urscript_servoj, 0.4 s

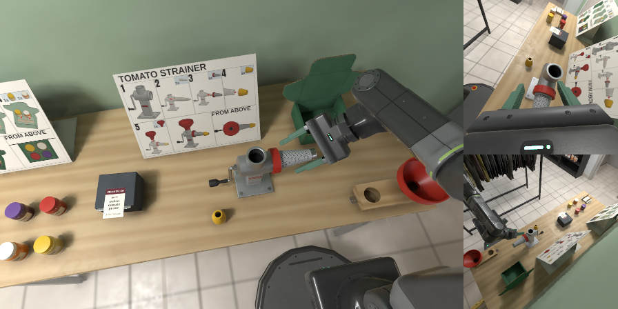R joints -3 18 94 51 75 47, 438 146 244, -2 75 -66, 88 32 34, 68. Torso joints 410. Base. Camera 188 325 844, 42 -4 -90, -17 -98 -3
servoj([-0.0496, 0.3055, 1.6359, 0.8940, 1.3164, 0.8261])
rq_move(97)
set_torso([0.410])
set_base([0.000, 0.000, 0.0000])

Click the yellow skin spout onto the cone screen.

servoj([-0.4262, 0.2356, 1.6504, 0.6020, 1.0855, 1.1539])
set_base([0.000, 0.000, 0.0004])
